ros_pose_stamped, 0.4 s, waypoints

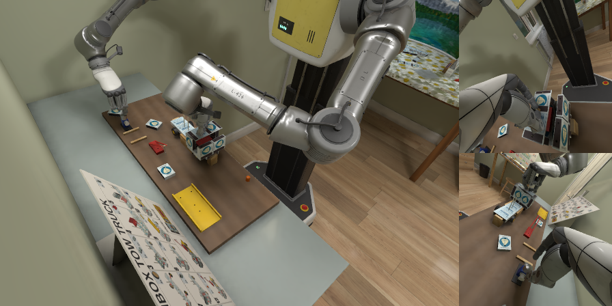R 642 -297 949, 0 4 -100, 4 100 4, 15, tips 15 29 134, 17 73 136, 7 47 80, -11 44 71. L 492 -6 986, -5 -5 -100, 80 59 -7, 0, tips 18 -39 122, 19 -60 124, 7 -48 68, -11 -46 60. Base. Camera 879 525 1535, -49 -51 -70, -77 64 7
right_pose: {position: {x: 0.6416, y: -0.2967, z: 0.9487}, orientation: {x: -0.022, y: -1.000, z: -0.021, w: 0.002}}
right_gripper: {position: 0.0145}
right_thumb: {thumb_x: 0.0150, thumb_y: 0.0290, thumb_z: 0.1344}
right_index: {index_x: 0.0165, index_y: 0.0726, index_z: 0.1356}
right_middle: {middle_x: 0.0067, middle_y: 0.0470, middle_z: 0.0801}
right_ring: {ring_x: -0.0108, ring_y: 0.0436, ring_z: 0.0709}
left_pose: {position: {x: 0.4925, y: -0.0064, z: 0.9860}, orientation: {x: -0.449, y: -0.893, z: 0.032, w: 0.014}}
left_gripper: {position: 0.0000}
left_thumb: {thumb_x: 0.0178, thumb_y: -0.0394, thumb_z: 0.1221}
left_index: {index_x: 0.0191, index_y: -0.0597, index_z: 0.1239}
left_middle: {middle_x: 0.0072, middle_y: -0.0482, middle_z: 0.0675}
left_ring: {ring_x: -0.0107, ring_y: -0.0461, ring_z: 0.0604}
base: {forward: 0.0000, left: 0.0000, turn_left: 0.000}

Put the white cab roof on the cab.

right_pose: {position: {x: 0.6418, y: -0.2963, z: 0.9490}, orientation: {x: -0.022, y: -1.000, z: -0.020, w: 0.002}}
right_gripper: {position: 0.0153}
right_thumb: {thumb_x: 0.0152, thumb_y: 0.0291, thumb_z: 0.1344}
right_index: {index_x: 0.0166, index_y: 0.0728, index_z: 0.1354}
right_middle: {middle_x: 0.0066, middle_y: 0.0472, middle_z: 0.0788}
right_ring: {ring_x: -0.0108, ring_y: 0.0435, ring_z: 0.0703}
left_pose: {position: {x: 0.4921, y: -0.0062, z: 0.9811}, orientation: {x: -0.453, y: -0.891, z: 0.032, w: 0.013}}
left_thumb: {thumb_x: 0.0178, thumb_y: -0.0384, thumb_z: 0.1221}
left_index: {index_x: 0.0191, index_y: -0.0608, index_z: 0.1238}
left_middle: {middle_x: 0.0072, middle_y: -0.0483, middle_z: 0.0675}
base: {forward: 0.0000, left: 0.0000, turn_left: 0.001}
